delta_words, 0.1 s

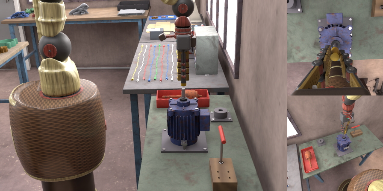R 133 504 1366, -1 100 1, -8 0 -100, 19. Base. Camera 796, -2 39 92, 100 5 0

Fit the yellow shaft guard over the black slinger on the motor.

R left 1 down 2 close 19 B500500500
